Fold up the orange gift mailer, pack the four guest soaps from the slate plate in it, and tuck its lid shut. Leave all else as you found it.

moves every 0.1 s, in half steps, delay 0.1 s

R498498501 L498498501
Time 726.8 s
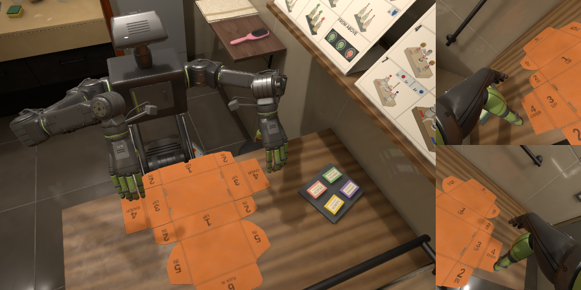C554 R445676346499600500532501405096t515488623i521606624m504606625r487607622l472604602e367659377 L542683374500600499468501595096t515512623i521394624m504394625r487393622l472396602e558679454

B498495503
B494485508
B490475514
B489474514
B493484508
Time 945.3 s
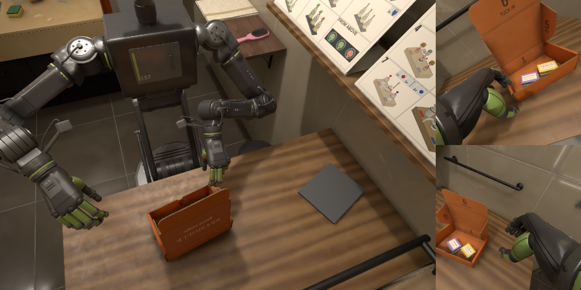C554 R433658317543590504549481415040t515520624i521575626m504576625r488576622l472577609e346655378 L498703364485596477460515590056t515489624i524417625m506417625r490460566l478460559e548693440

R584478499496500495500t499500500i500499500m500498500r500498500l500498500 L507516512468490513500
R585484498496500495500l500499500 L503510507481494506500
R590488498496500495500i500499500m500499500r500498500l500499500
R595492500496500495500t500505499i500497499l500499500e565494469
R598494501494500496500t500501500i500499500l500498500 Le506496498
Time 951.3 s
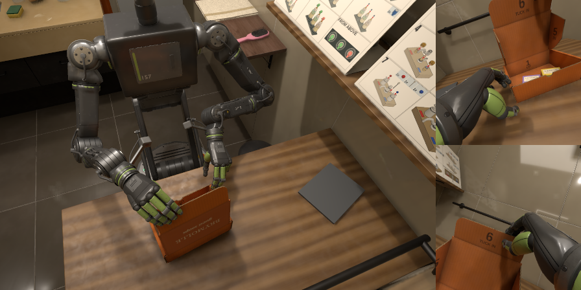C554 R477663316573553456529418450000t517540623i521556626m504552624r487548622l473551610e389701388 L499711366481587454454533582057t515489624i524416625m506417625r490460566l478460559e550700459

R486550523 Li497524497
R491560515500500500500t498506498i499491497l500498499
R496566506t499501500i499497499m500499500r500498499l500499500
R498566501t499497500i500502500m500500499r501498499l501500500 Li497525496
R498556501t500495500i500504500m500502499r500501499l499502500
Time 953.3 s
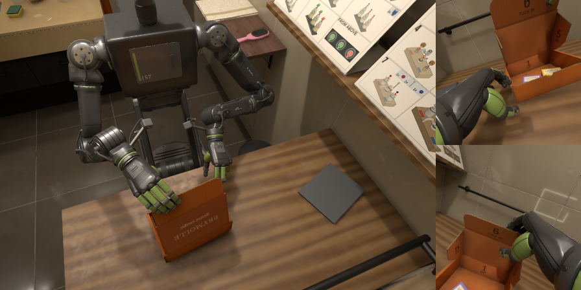C554 R474665327559576472539443428041t515519624i521576626m504575625r487575622l473578609e393701388 L499711365481587454453533582056t515489624i524418625m506417625r490460566l478460559e550700459

R531446481531502522500i500502500e533396417
R530456477530502520500t500496500i500502500m500504500r500504500l500504500e536398434 Li497522497
R533472480528500521500e531408449
R531486481526502522500t500497500i500503500m500503500r500503500l500503500e527412459
R530500484528502521500e527420470
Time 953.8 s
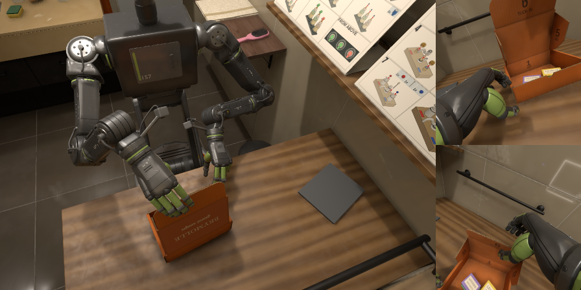C554 R482655322541591494547473416051t515514624i521580626m504580625r487581622l473583610e403676369 L499711365481587454453533582056t515489624i524418625m506417625r490460566l478460559e550700459

R528506484528500521500t500497500i500503500m500503500r500503500l500503500e528424478
R528516484528500521500e531430485
R530526484528500521500t500497500i500502500m500503500r500502500l500502500e536436492
R530536484528500521500e546446501 Li497521497
R526540485525500520500m500501500 Li497521498
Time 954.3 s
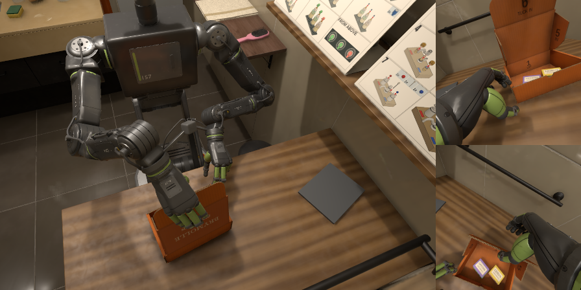C554 R490659319521596519549507413059t514510624i521583626m504584625r487584622l473587609e412655363 L499711365481587454453533582056t515489624i524418625m506417625r490460566l478460559e550700459

R516528491515500511500
hold
R497500497 Li497520497
hold
hold
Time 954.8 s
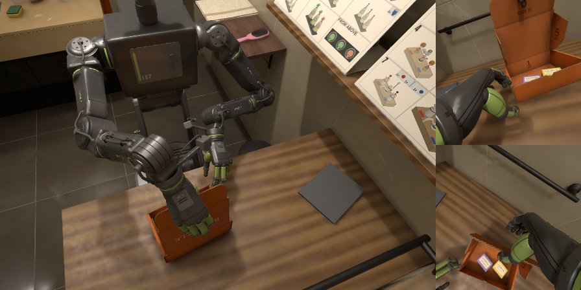C554 R492664318514595528548518414060t515509625i521584626m504584625r487584622l473587609e419649364 L499711365481587454453533582056t515489624i524418626m506417625r490460566l478460559e550700459

Li497520497
Li497519497
hold
R497500499
R497500497
hold
Li496519497
hold
Li496518497
R490496502493500499500t501502500i500499500m500499500r500498500l500497500
R477492507478500494500t501508500i500496500m500498500
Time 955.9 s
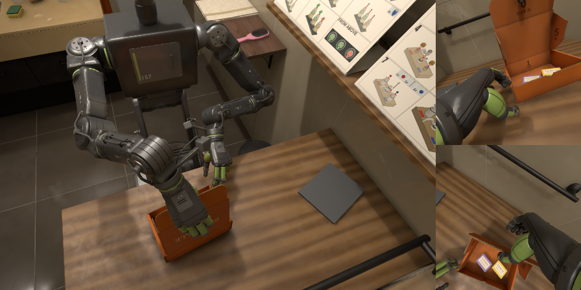C554 R492664317514595528548518414060t515509625i521584626m504584625r487584622l473587609e419649364 L499711365480587454453533582056t515489624i523418625m506417625r490460566l478460559e550700459

R468492511468500489500t500504500m500495500r500495500l500497500
R466492512468502489500t500501500i500499500m500499500l500497500 Li497518498
R470492510470502490500t500505500i500497500m500497500r500495500l500495500
R475496508470500490500t500504500i500496500m500495500l499497500
R480498504473500492500t500504500i500495500r500495500l499497500
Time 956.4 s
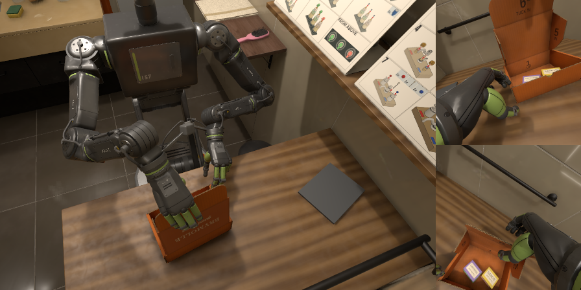C554 R485662319522597503547492412052t515514625i521580626m504581625r487579622l473581610e405661364 L499711365481587454453533582056t515489624i523418625m506417625r490460566l478460559e550700459

R481500501475502493500t500504500i500495500m500495500l500497500 Li498519499
R482500499476502495500t500504500i500494500m500495500r500494500l500496500
R482502499479500496500t500504500i500495500m500495500l500496500
R484502498481502495500t500504500i500494500m500495500r500494500l500496500
R485504495481502495500t500505500m500495500l500496500 Li497519498
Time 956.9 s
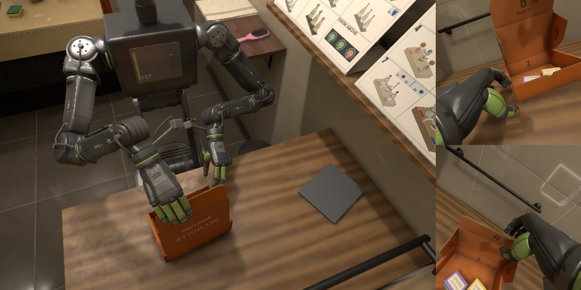C554 R481662318528594480546468417036t515521625i521572626m504572625r487572622l472575610e395669365 L499711366481587454453533582056t515489624i524417626m506417625r490460566l478460559e550700459

R490504496486502497500t500501500i500498500m500499500l500496500
Rt500507499i500496499m500498500
Rt500501500i500499500m499500500
Rt500505499i500497500m500498500 Li497519497
Rt499503500i500496500m500495500r500494500l500495500
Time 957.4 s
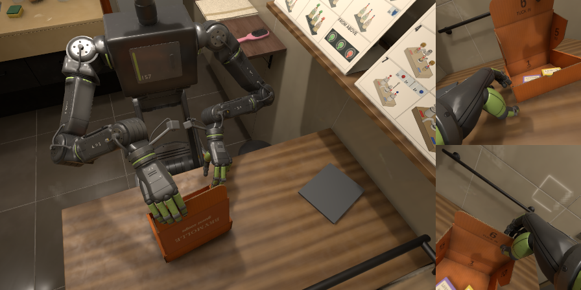C554 R479663318530590470544459420025t516527624i521566625m504568625r487568622l473570610e392673367 L499711366481587454453533582056t515489624i524418626m506417625r490460566l478460559e550700459

Rt499504500i500494500
Rt500503500i500495500m500495500r500494500l500494500
Rt500504500i500495500m500495500r500494500l500494500
Ri500494500m500495500r500494500l500494500
Rt500504500i500494500m500495500r500494499l500494500
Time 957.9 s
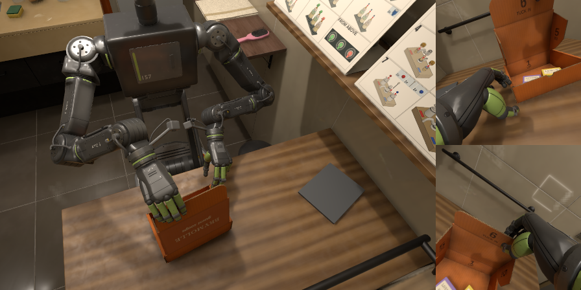C554 R479663318530591470544459420014t515532624i521559626m504562625r487560622l473563610e392672367 L499711365481587454453533582056t515489624i524418625m506417625r490460566l478460559e550700459

Rt500504500i500494500m500495500r500494499l500494500 Li497518498
Rt500504500i500495500m500495500r500495500l500494500
Rt500504500m500495500
Rt500501500m500497500r501497500l500496499
Rt501506498i499495498m500499499l500495499
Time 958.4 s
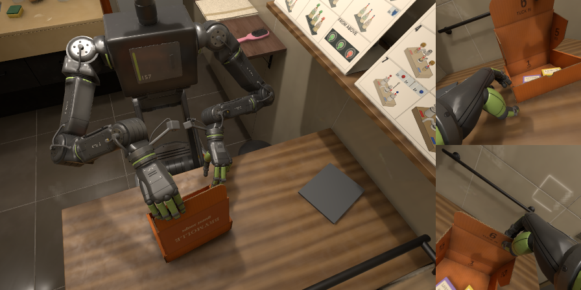C554 R479663318530591470544459420002t515536625i521552626m504554626r487552622l472554610e392672367 L499711365481587454453533582056t515489624i524418625m506417625r490460566l478460559e550700459

Rt501513495i499492496m500499498r501497499
Rt502518493i499491496m500498498l501499500
Rl501499500
Rm500498499
Rr500497499
Rl501498499
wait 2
R495502509486500493500
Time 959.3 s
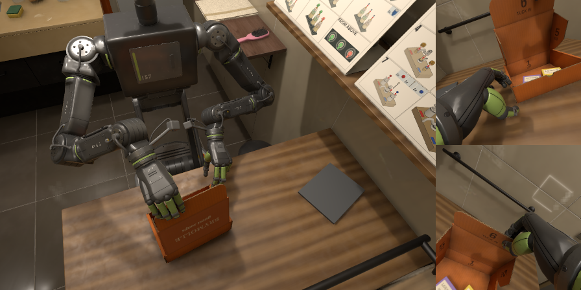C554 R479663318530591470544459420000t515537624i521551625m504552624r487551622l472552610e392672367 L499711365481587454453533582056t515489624i524418625m506417625r490460566l478460559e550700459

R490506517475500486500 Li496518498
R489510520472502483500
R491512515472502483500
R493514509472500483500e466546533
R495518504470500484500e472546537
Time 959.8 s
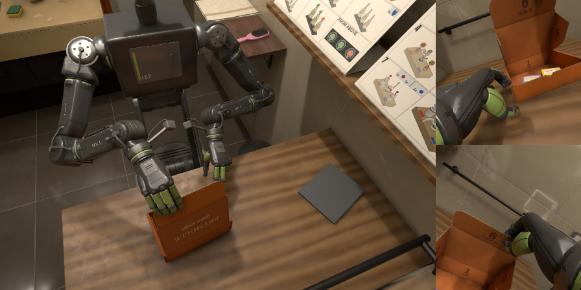C554 R477664321539579453539439430000t515538624i521551625m504552624r487551622l472553610e385682372 L499711366481587454453533582056t515489624i523417625m506417625r490460566l478460559e550700459

R499522498469502482500e482552542
R503526490471502482500 Li498519498
R507530480477502486500
R514532471482502488500t501515495r501496498l502496499
R520538459488502492500
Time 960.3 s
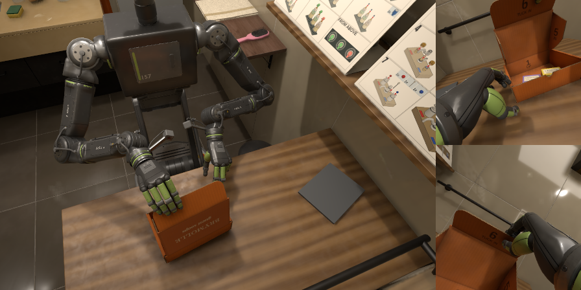C554 R477665321550556434528418451000t516538623i521552626m504552624r487551622l472554610e380693382 L499711366481587454453533582057t515489624i524416626m506417625r490460566l478460559e550700459

R524542452493502494500
R524542452497502497500 Li497520498
R522540454499502498500
R520540459 Li497521497
R518540460m501496499l500499500
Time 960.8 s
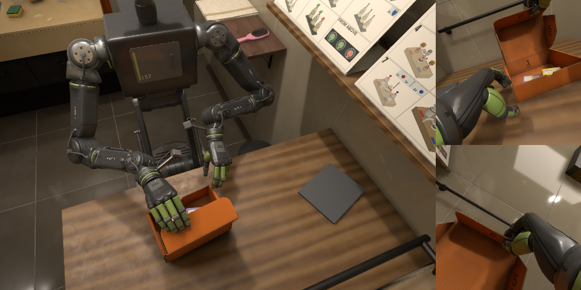C554 R483672311553548429524412459000t515538624i521552626m504552624r487552622l473551609e388699386 L499711366481587454453533582057t515489624i524417626m506417625r490460566l478460559e550700459

R519542462
R516540465
R510532477
hold
Li496520497
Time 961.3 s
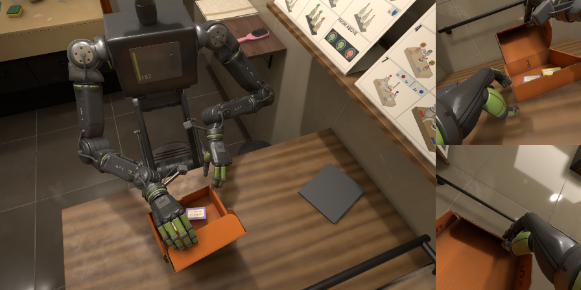C554 R487678303553547429523412459000t515538624i521552626m504553625r487552622l473550609e395700387 L499711366481587454453533582056t515489624i524417625m506417625r490460566l478460559e550700459

hold
hold
R492498512e479494496
R483482528
R479476539507500501500
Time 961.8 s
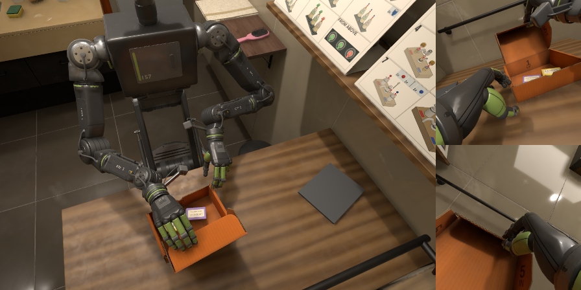C554 R487678304553547429523412459000t515538624i521551626m504553625r487552622l473550609e394700387 L499711365480587454453533582056t515489624i523418625m506417625r490460566l478460559e550700459

R477478539510500503500 Li497520498
R477478539511500506500i499492497
R478480541514500507500
R476482542521500509500
R478484541524500512500t501512496i500494498m500498499r500497498
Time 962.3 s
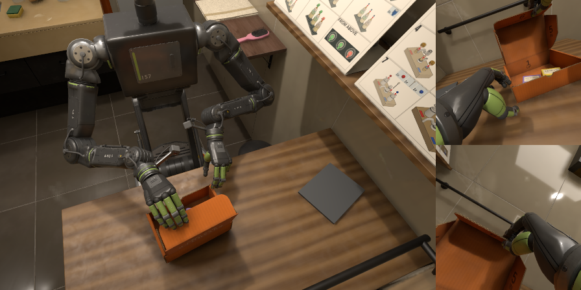C554 R480671315551553432526416453000t515537624i521551625m505552624r488551622l473550609e384696384 L499711366481587454453533582056t515489624i523417625m506417625r490460566l478460559e550700459

R486490525516500508500t500504499i500498500m500499500r500499499
R497498508t500499500i500501500m500501500r500501500l500501500
Rt500497500i500505501m500503500r500503500l500504500 Li498521498
Rt500496500i500506500m500505500r500504500l500505500
Rt500489500i500516499m500510500r501511499l499516501
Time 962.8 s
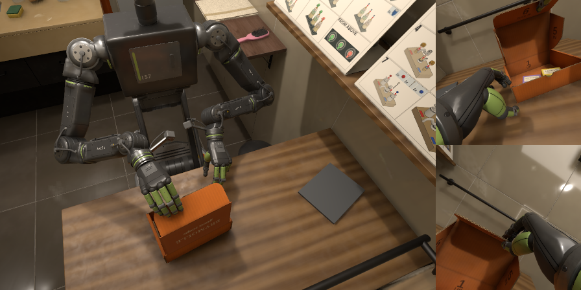C554 R477669321547563439531423444003t515535625i521553626m504553624r487553622l473551609e380693381 L499711366481587454453533582056t515489624i523417625m506417625r490460566l478460559e550700459

Rt500493500i500512499m500512501r501508499l499514500
Rm500508501r500509500l500509499 Li497520497
Ri500502500l500505499
hold
R499496503501500502500t500498500i500502500m500503500r500504500l500505500
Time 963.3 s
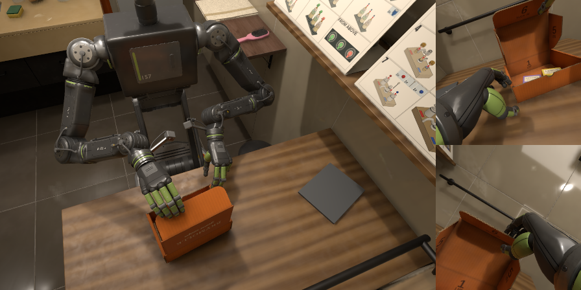C554 R477669321547563439530423444024t515527625i521567625m504566625r488566622l473567609e380693381 L499711366481587454453533582056t515489624i524418626m506417625r490460566l478460559e550700459

R491478521506500504500e493480483
R485462536514500507500t500495500i500504500m500505500r500505500l500505500
R488458533519500510500t500496500 Li496519497
R499460520522500511500t500495500i500505500m500504500r500504500l500504500
R512462504524498512500t500496500m500503500r500503500l500503500
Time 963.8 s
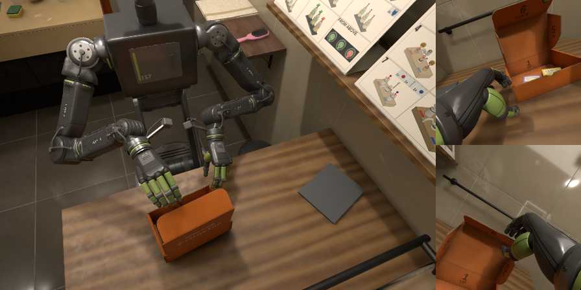C554 R475663327544571445534430438032t515523624i521570625m504571626r487571622l472573609e380687377 L499711366481587454453533582056t515489624i524418625m506417625r490460566l478460559e550700459

R522464491529498512500t500495500i500505500m500505500r500505500l500505500
R531466481533496512500l500504500
R535470475535496512500t500495500i500504500m500505500r500505500l500505500
R533476474535496512500i500503500
R531484475535498512500t500496500i500504500m500504500r500504500l500504500
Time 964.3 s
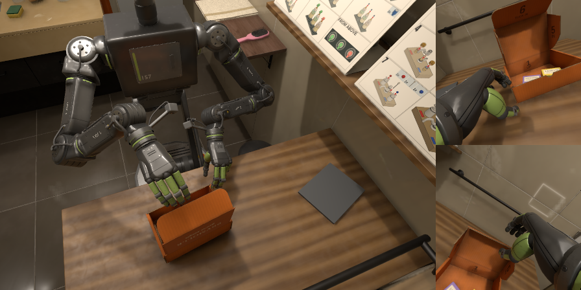C554 R481655326536587468542454422045t515517624i521577625m504577626r487578622l472580609e393672367 L499711365481587454453533582056t515489624i523418625m506417625r490460566l478460559e550700459

R527492476533498512500
R525500477532498511500t500497500i500503500m500503500r500503500l500503500
R523508478531500511500
R521514478531500511500t501497500i500503500m500502500r500503500l500502500 Li498519498
R520522479532500511500r500502500
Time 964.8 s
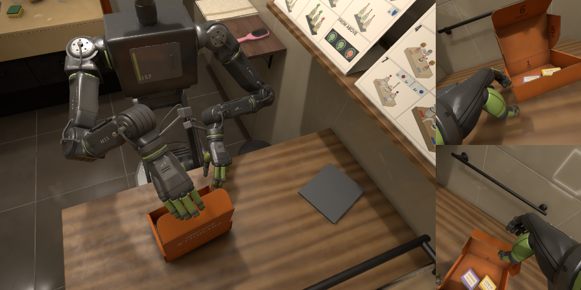C554 R488654320526597498547485413054t514512624i521581625m504582626r487582622l472585609e408659363 L499711365481587454453533582056t515489624i523418625m506417625r490460566l478460559e550700459

R519530477532500511500t500498500i500502500m500502500r500502500l500502500
R517538478531500513500 Li497519498
R513540480529500512500t500499500
R506526487518500508500
R500508496
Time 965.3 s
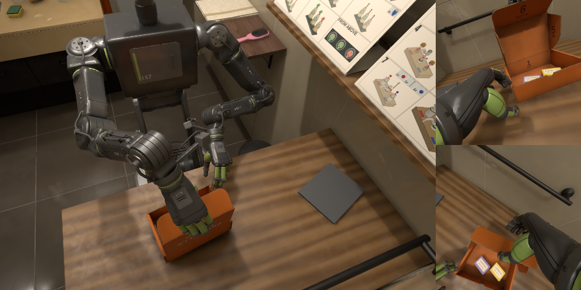C554 R493663316514595527547517414059t515510625i521584625m504584626r487585622l472587609e420648365 L499711365481587454453533582056t515489624i524418625m506417625r490460566l478460559e550700459

R497500499
hold
hold
Li496519498
hold
R499492498
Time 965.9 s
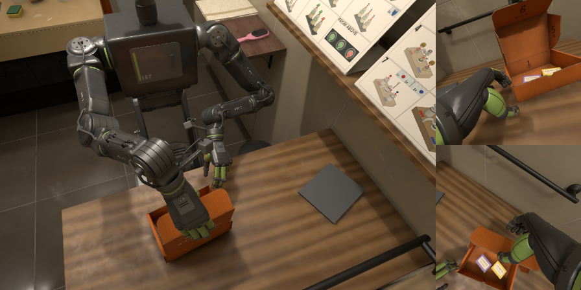C554 R493664316513595529547520414060t515509625i521584625m504584626r487585622l472587609e422647365 L499711366480587454453533582056t515489624i524418625m506417625r490460566l478460559e550700459

R500484496
R501486497 Li497519498
hold
hold
R507502475491502495500
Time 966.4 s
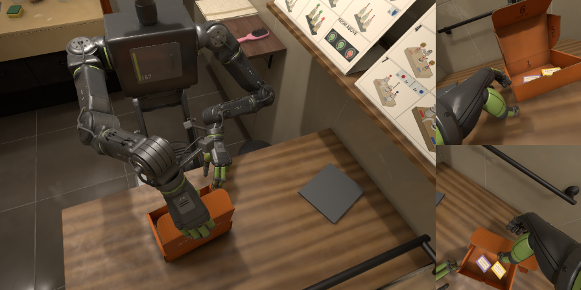C554 R493662315513595529547520414060t515509625i521584625m504584626r487585622l472587609e423645365 L499711366480587454453533582056t515489624i524418625m506417625r490460566l478460559e550700459

R513506458485502491500
R506518478489500494500
R494528507495500498500
R483530526
R477526535t500501500i500499500m500499500r500499500l500499500
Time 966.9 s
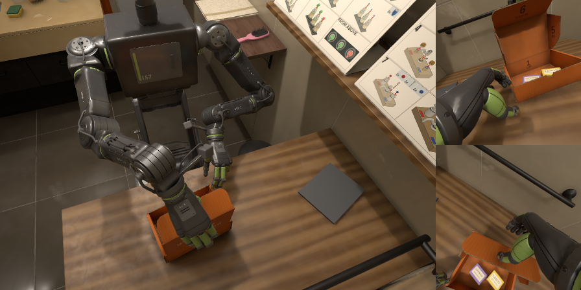C554 R494666311517596522547511413060t515509625i521584625m504584626r487585622l472587609e421649365 L499711365480587454453533582056t515489624i524418625m506417625r490460566l478460559e550700459

R476526538e462548498 Li497518498
R478528537r500498500l500498500e461544501
R481534534t499505500i499497500m500498500e467542503
R483540528t500510499i499495500m500497499r500496500l500496500
R486544523500498500500t500514499i500493500m500496499
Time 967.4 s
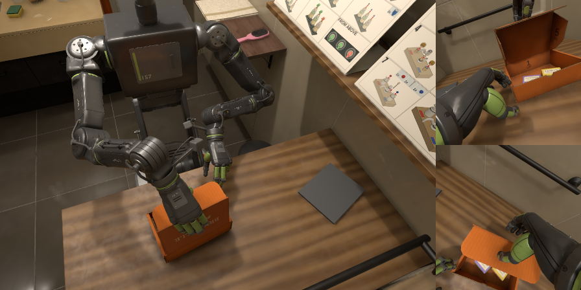C554 R489674321517596522547511413056t516511625i521582625m504582626r487583622l472585609e412662365 L499711366480587454453533582056t515489624i524417625m506417625r490460566l478460559e550700459

R490544517t500510499i500494500m500496500r500494500l500494500
R492532512t500510499i500494499m500495500r500493500l500493500
R495520509499500498500t499502500i500499500m500498500
R496512506497500497500t499500500
R493510505492500497500 Li497519498
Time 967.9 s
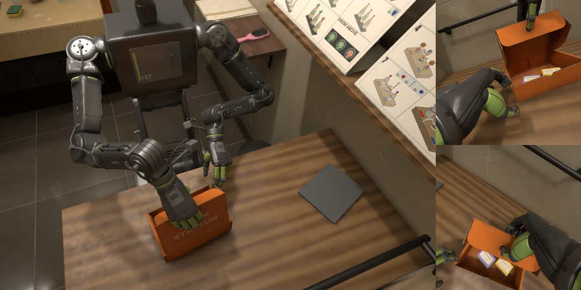C554 R487681326518596521548510413038t516523623i521574625m504577625r487574622l472576609e407670367 L499711366481587454453533582056t515489624i524417625m506417625r490460566l478460559e550700459

R488514513484500492500
R485520526472500485500
R480526532467500483500
R480530532467500483500t499504500i500497500m500496500r500499500l500499500
R482534529467500483500l500497500
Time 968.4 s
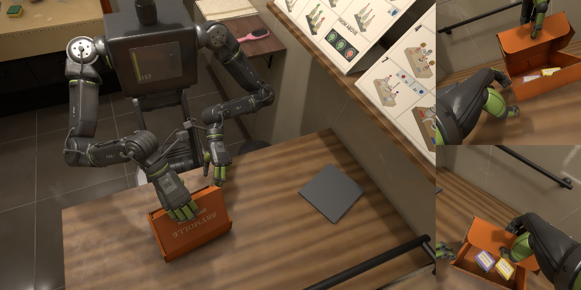C554 R483685332529596501548486413040t517521623i521575625m504577625r487574622l472575609e397681371 L499711366481587454453533582056t515489624i524417625m506417625r490460566l478460559e550700459

R484534524469500482500
R490524513480500489500m500499500
hold
Rt499505500i500497500m500498500l501497500
hold
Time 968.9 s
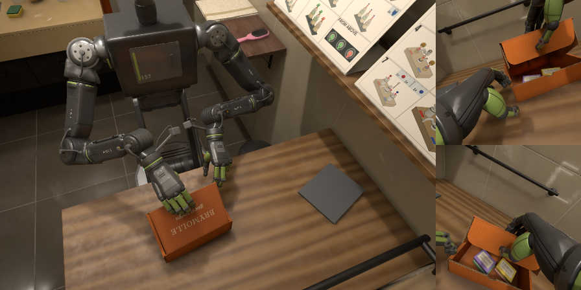C554 R481690336538591484546466418037t517522624i521573625m504574625r487574622l472572609e386692379 L499711366481587454453533582056t515489624i524417626m506417625r490460566l478460559e550700459

Li497520498
Rt499505499i500498499
R500504496t499504499
R496510502494502496500t499502500i500499500
R493516509486502493500t499501500i500499500m500499500
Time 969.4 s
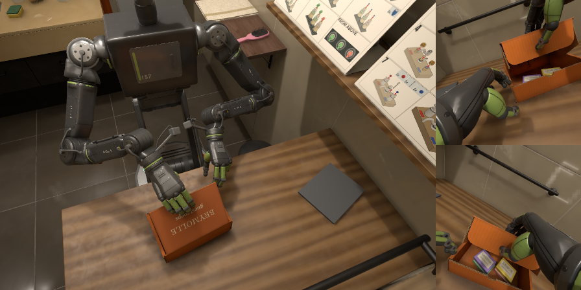C554 R481690336539591483546466418035t517523624i521572625m504574625r487574622l473570609e386692379 L499711366481587454453533582056t515489624i524417626m506417625r490460566l478460559e550700459

R488526513478500489500i500500501 Li497520497
R487532516472500485500t499501500
R489538515470502484500m500499500
R490542513470502484500t499500500l499500500
R491542510470500484500i500500499e471542572
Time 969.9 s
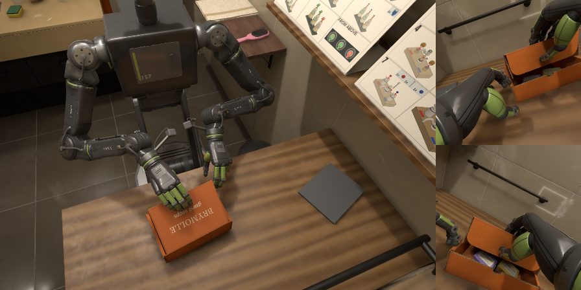C554 R479697341549579464540443428037t516521625i521572626m504574625r487574622l473570609e377701391 L499711366481587454453533582056t515489624i524417625m506417625r490460566l478460559e550700459

R490542508472500485500e479536571 L497526503
R492530507488502496500t500501500i500501500m500500499r500499500l501500500 L500498506
R494516507505504507500t500499500i500502501m500502500r500502500l501502500 L510470509515500500500
R496506506512504513500t500497500i500504501m500504500r500504500l501504500 L537462511517502500500
R496504506515506516500t499500500i500501500m500501500r500501500l500502500 L565466512518502497500i501493501e552446501
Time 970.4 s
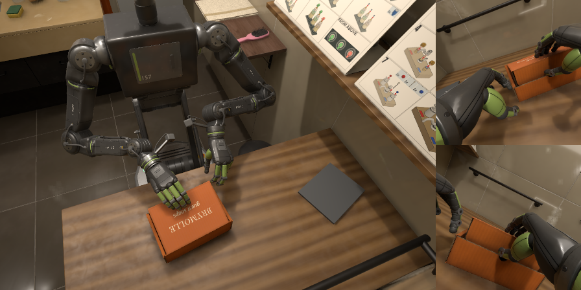C554 R477703344552573456536434434043t517518625i521574626m504576625r487576622l473572609e373708403 L501708367480589460453528584047t515489624i521436623m506417625r490460566l478460559e550699458

R495504509518506517500t499498500i500502500m500502500r500502500l500503500 L580472511521502494500i502485503e557438507
R496506510518506518500t498494500i500507499m500504500r500504500l500510500 L582474506521502494500i503483502e551440508
R496506510521504520500t498487500i500512499m500509500r500508499l500511500 L576474491517502495500
R497504510522504521500t499494500i500507499m500506500r500506499 L572470475515504494500
R497502510522504523500t499494500i500505500m499508499r500507499l500505500 L570466461511504495500
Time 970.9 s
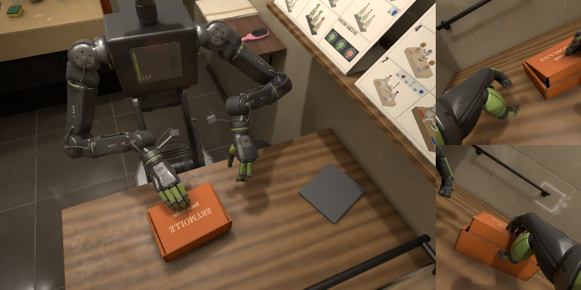C554 R475705346537587467543453423060t515510625i521585625m505586626r487585622l473583609e377705397 L522701368484596476456515588055t515488624i524419625m506417625r490460566l478460559e563684459

R499504509523504525500m499506499r500504500l499506500 L563466453509502496500
R500506506524504527500i500501500r500501500 L537478470
R500508504524504527500
R499510503524504527500m500499501
R501514502521502524500
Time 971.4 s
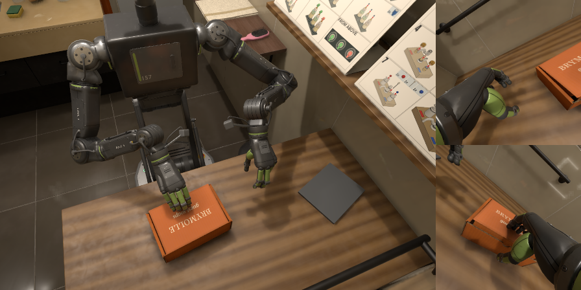C554 R475707348513598486547481414069t515506625i521588625m504594624r487588621l472590609e388701388 L533696360486597482457510590056t515488624i524418625m506417625r490460566l478460559e566678454

R501510502512500514500m500496501 L498498501
Rm500495500
R496500502503500501500m501495500
Rm501494500
Rm501494500
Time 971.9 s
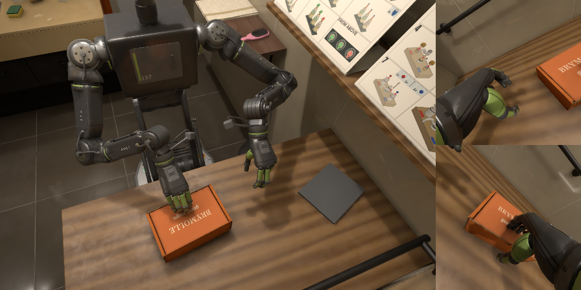C554 R475709349503600494548493413068t515506625i521588625m504592625r487588621l472590609e394698385 L534696360486597482457511590056t515488624i524418625m506417625r490460566l478460559e566678454

hold
Rm500495500
hold
L494498502
Rm500497501 L494498500
L494498500
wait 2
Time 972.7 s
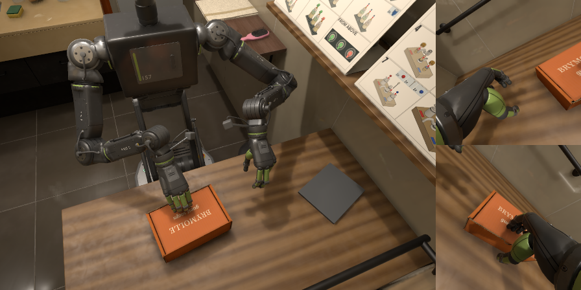C554 R475709349503600494548493413067t515506625i521588625m504588625r487588621l472590609e394698385 L533696360486597482457511590056t515488624i524418625m506417625r490460566l478460559e566678453

hold
R496474502
R495450498
R487442484500500496500
R475452465502498495500m500501500
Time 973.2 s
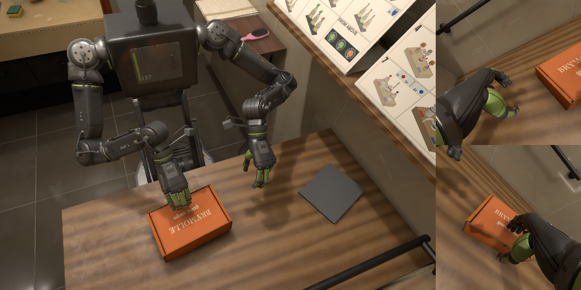C554 R474702348504600494548493413065t515506625i521588625m504586626r487588621l472590609e396696383 L533696360486597482457511590056t515488624i524418625m506417625r490460566l478460559e566678453

R455462443505496491500e461476479
R440468427506496487500e446476483
R429470425507496486500
R425472431507498486500
R421472444504498488500m500501500
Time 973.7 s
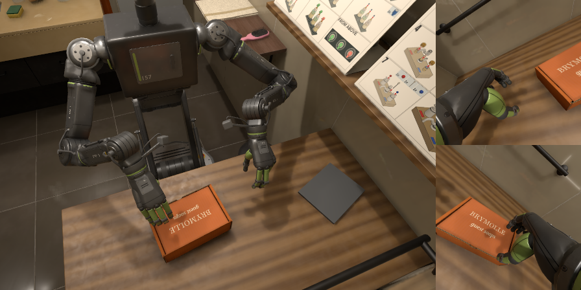C554 R461693331513599500550493414066t515506625i521588625m504587626r487588621l472590609e386690378 L533696360486597482457511590056t515488624i524418625m506417625r490460566l478460559e566678453

R419474455502498488500
R416474458500500489500
R414474457500500489500
R412476458497500488500
R417480460497500488500
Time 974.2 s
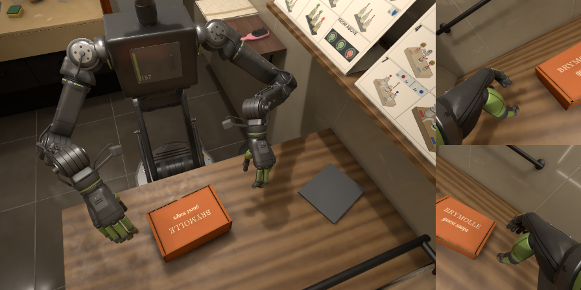C554 R439686318524597502550489414066t515506625i521588625m504587626r487588621l472590609e370686379 L533696360486597482457511590056t515488624i524418625m506417625r490460566l478460559e566678454

R449488475
R483494494499500498500
R501498502
hold
hold
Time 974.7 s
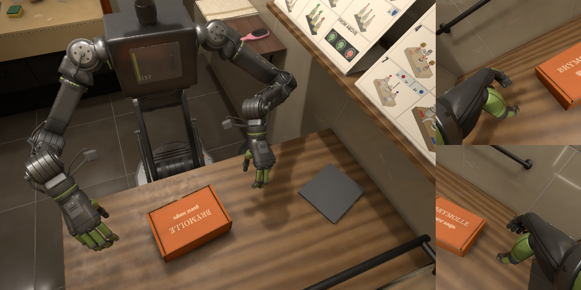C554 R430685313528596501550486415066t515506625i521588625m504587626r487588621l472590609e364685381 L533696360486597482457511590056t515488624i524418625m506417625r490460566l478460559e566678453

hold
hold
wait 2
R502496504
hold
hold
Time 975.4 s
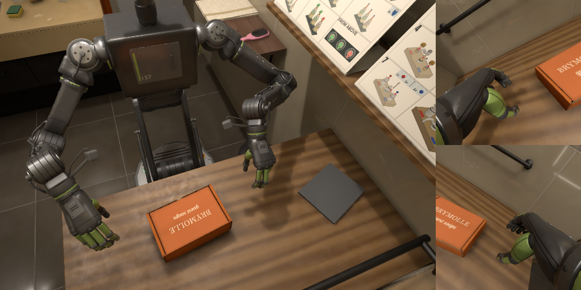C554 R431684314528596501550486414066t515506625i521588625m504587626r487588621l472590609e364685381 L533696360486597482457511590056t515488624i524418625m506417625r490460566l478460559e566678453

hold
hold
hold
hold
hold
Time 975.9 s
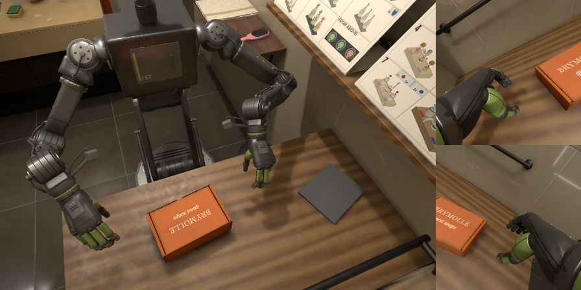C554 R431684314528596501550486414066t515506625i521588625m504587626r487588621l472590609e364685381 L533696360486597482457511590056t515488624i524418625m506417625r490460566l478460559e566678453

hold
hold
